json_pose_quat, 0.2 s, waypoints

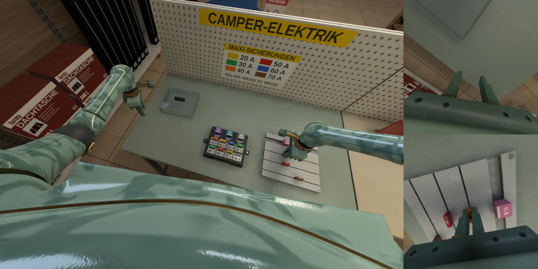R 390 -342 32, 0 1 -100, 99 -14 0, 8. L 482 384 96, 0 0 -100, -93 -37 0, 40. Base. Camera 82 11 685, 47 8 -88, 17 -99 0
{"right": {"position": [0.390, -0.342, 0.032], "rotation": [0.003, -0.756, -0.655, -0.004], "gripper": 0.008}, "left": {"position": [0.482, 0.384, 0.096], "rotation": [0.000, 0.827, -0.562, 0.000], "gripper": 0.040}, "base": [0.000, 0.000, 0.000]}

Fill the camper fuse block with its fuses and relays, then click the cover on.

{"right": {"position": [0.390, -0.342, 0.033], "rotation": [0.003, -0.753, -0.658, -0.006], "gripper": 0.000}}
